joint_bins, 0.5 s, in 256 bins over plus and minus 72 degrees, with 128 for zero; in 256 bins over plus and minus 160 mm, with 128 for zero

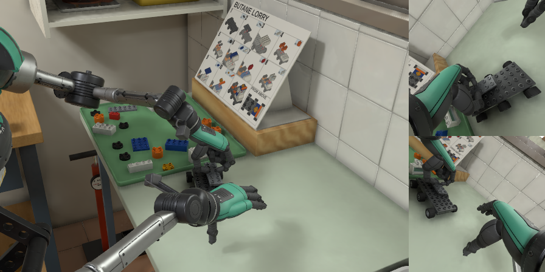R joints 65 55 -73 106 -127 28 -153, 567 -95 65, 26 29 -92, 77 52 38, 96, tips 15 -12 123, 21 106 124, 4 106 125, -13 107 122, -28 104 102. L joints 56 34 -55 101 31 -81 51, 564 110 41, -1 0 -100, -100 0 1, 8, tips 18 -30 107, 18 -62 108, 6 -45 64, -10 -42 57, -22 -41 52. Torso joints 266. Base. Camera 391 -802 674, 14 86 -49, 99 -16 1

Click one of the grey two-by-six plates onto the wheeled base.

128 128 128 128 128 128 128 255 128 128 128 128 128 128 128 128 128 128 128 128 128 128 128 127 128 128 127 127 129 128 0 128 128 128 128 128 128 128 128 128 128 128 128 128 128 129 128 128 128 128
